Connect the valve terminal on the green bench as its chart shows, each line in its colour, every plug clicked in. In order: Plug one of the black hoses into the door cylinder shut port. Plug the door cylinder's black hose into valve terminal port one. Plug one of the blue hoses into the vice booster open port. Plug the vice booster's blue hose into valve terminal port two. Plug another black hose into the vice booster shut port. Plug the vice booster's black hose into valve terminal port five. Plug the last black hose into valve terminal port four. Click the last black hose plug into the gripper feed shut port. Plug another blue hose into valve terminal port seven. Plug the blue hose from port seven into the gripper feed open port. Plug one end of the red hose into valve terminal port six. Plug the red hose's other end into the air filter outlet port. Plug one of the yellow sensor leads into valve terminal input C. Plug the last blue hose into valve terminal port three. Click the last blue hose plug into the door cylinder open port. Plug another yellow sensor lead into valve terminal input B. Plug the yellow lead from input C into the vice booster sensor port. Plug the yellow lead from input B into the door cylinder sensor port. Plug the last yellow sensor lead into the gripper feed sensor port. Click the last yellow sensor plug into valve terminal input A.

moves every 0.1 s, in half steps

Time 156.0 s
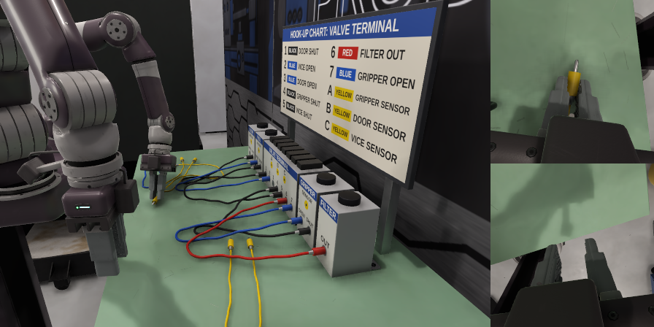C520 R452573344500600501507501400030e416463372 L434606463495591459401500512012e414487486

L528414503537474497500
L553418493529460500500
L574432484519448499500
L588448480510440501500
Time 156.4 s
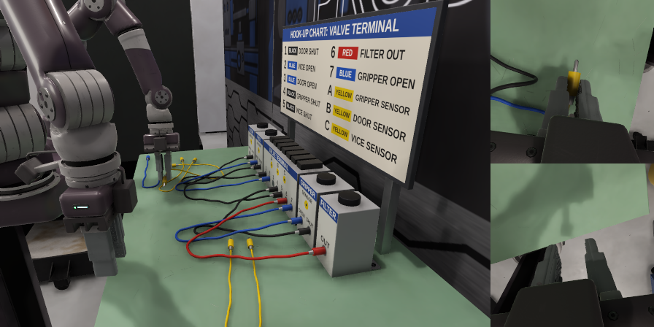C520 R452573344500600501507501400030e416463372 L444590461503598480401500484012e409472478

L594458478504434499500
L595468480502434499500
L592476479502434499500
L592486479499434498500
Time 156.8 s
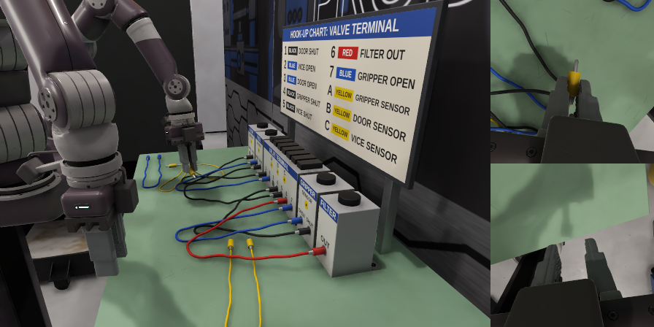C520 R452573344500600501507501400030e416463372 L463583457510599487419500441012e414472474

L591492477498434497500
L592494479496434493500
L594494478495434489500
L592492479493436483500
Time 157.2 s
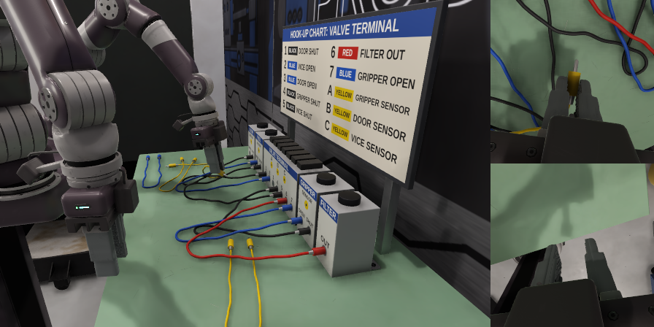C520 R452573344500600501507501400030e416463372 L483582452518598492456501410012e423479470

L589488479493438478500
L589486481493442471500
L588490484496444469500
L587508490497448471500
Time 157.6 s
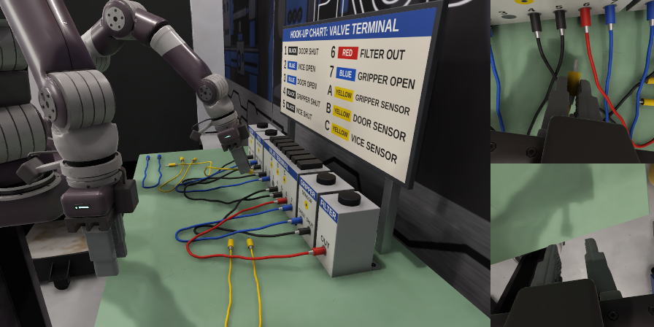C520 R452573344500600501507501400030e416463372 L502580448536593501499501400012e428485465

L582528496500456476500
L557540503502470484500
L533538507500486493500
L512522507499496496500
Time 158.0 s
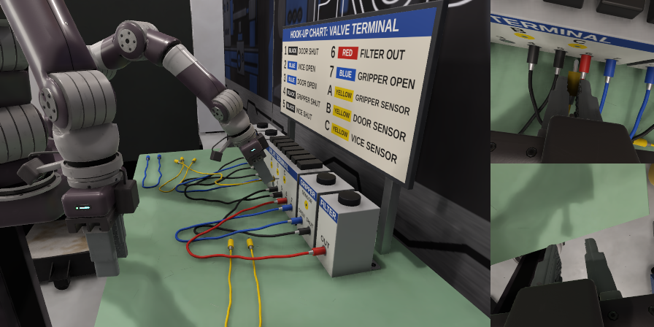C520 R452573344500600501507501400030e416463372 L516588448545589511522501402012e435497461

L501506504
hold
hold
hold
